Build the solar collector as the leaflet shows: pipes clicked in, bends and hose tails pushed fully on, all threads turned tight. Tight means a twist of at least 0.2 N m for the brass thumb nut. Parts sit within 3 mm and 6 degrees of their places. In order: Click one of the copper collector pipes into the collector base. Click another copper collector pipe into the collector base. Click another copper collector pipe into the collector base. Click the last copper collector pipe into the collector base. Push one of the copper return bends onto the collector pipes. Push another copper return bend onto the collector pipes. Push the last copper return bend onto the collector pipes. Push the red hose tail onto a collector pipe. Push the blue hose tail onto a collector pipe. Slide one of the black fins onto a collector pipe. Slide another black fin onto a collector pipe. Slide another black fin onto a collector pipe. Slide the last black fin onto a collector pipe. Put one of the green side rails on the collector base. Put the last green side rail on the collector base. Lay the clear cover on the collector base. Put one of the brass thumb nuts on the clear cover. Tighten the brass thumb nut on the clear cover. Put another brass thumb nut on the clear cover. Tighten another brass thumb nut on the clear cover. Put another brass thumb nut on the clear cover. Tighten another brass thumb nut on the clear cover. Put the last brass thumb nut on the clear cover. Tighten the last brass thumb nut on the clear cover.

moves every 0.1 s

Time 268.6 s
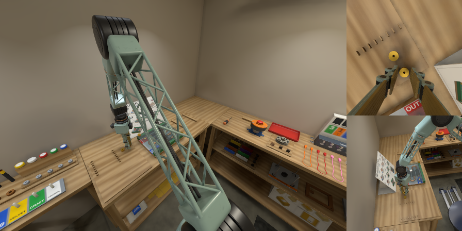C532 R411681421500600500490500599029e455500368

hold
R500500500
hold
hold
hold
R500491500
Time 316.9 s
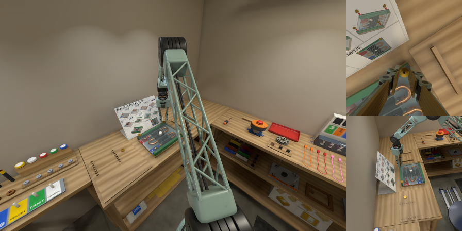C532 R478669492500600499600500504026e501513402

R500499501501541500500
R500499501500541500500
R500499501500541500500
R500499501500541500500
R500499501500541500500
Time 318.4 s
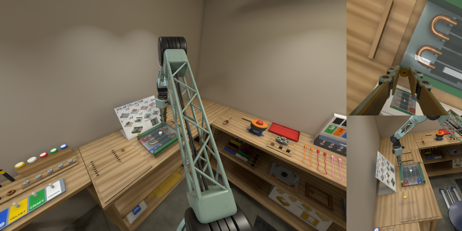C532 R478669492500600500449500414026e501513402

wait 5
R500498500
hold
hold
R500498500501515500500
R500498500501528500500
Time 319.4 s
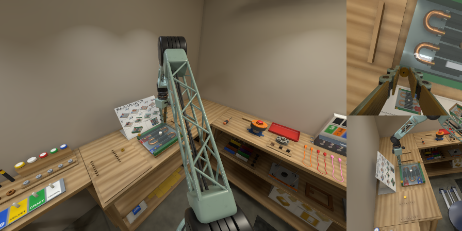C532 R478669492500600500435500424026e501512402

R500498500500526500500
R500498500499517500500
R500498500500509500500
hold
hold
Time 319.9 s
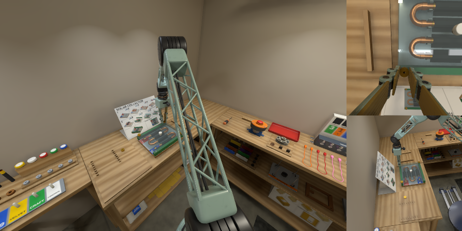C532 R478669492500600500421500438026e501512401

hold
hold
hold
R500497500
hold
hold
R500497500500501500514
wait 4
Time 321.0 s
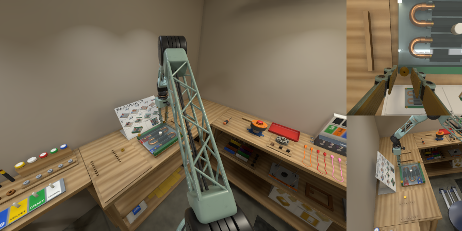C532 R478668493500600500421500439040e501512401

hold
hold
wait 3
R500502500
hold
hold
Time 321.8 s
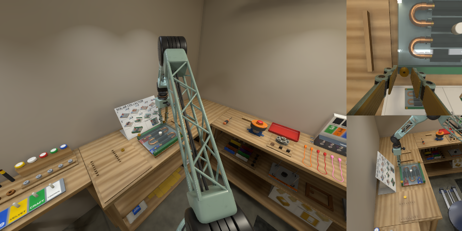C532 R478669493500600500421500439040e501512401

hold
R500500500500488500500
R500500500500476500500
R500500500500471500500
R500500500500472500460
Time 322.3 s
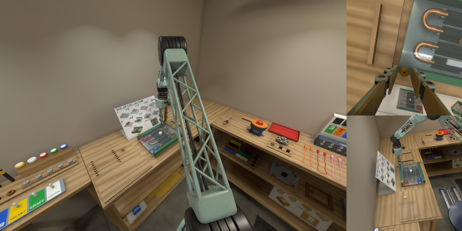C532 R478668493500600500441500419040e501512401

R500500500500478500500
R500500500500486500500
R500500500500493500500
hold
hold
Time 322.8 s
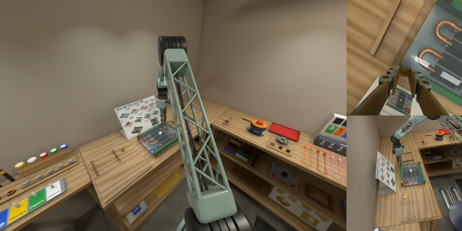C532 R478668492500600500462500408026e501512401

hold
hold
R501500500500517500500
R501500500500531500500
R501500500500529500500
R500500500500519500500
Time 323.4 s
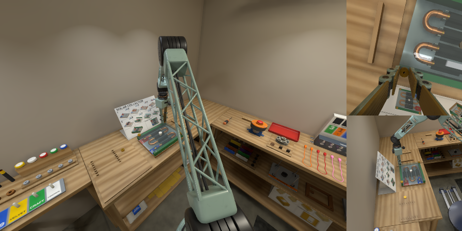C532 R478668492500600500436500423027e501512401

R500500500500510500500
hold
hold
R500500501500511500500
R500500501500519500500
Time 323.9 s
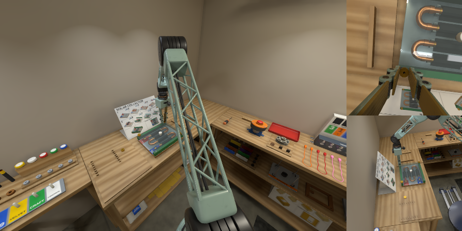C532 R478669492500600500427500432026e501512402

R500500500500519500500
R500500500500514500500
R500500500500508500500
hold
hold
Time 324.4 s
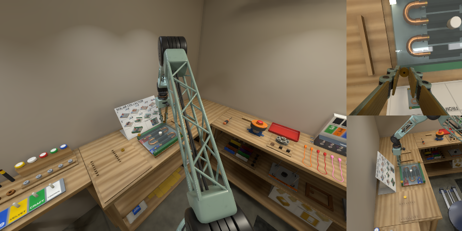C532 R478669492500600500415500448026e501512402

R500500500500502500514
hold
hold
hold
hold
hold
